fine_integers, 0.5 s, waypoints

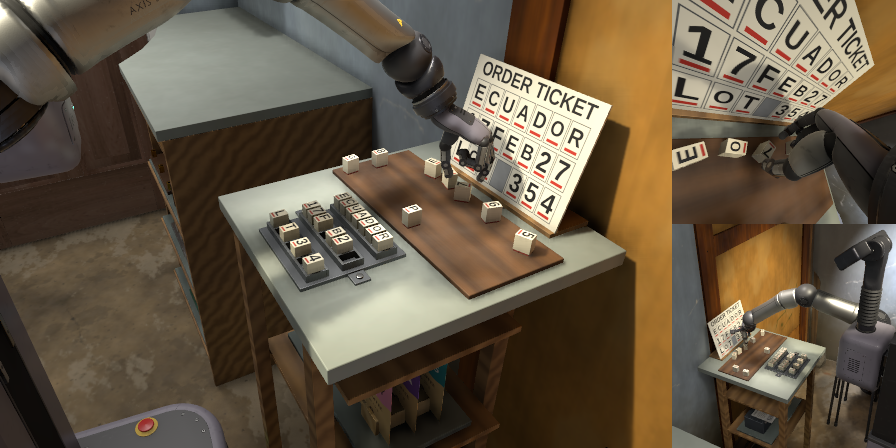R 649 -76 856, 0 0 -100, 77 -64 0, 22, tips 12 16 105, 13 63 105, 6 37 62, -8 33 56. Base. Camera 210 -701 1261, 28 78 -55, 93 -36 -2
64930,-7580,85615,28419,13387,60,2156,1224,1563,10461,1278,6282,10525,553,3676,6200,-810,3342,5578,0,0,0

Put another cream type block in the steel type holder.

64903,-7538,83512,28418,13389,56,2158,1236,1495,10460,1283,6264,10537,554,3674,6162,-810,3342,5543,-7,8,0
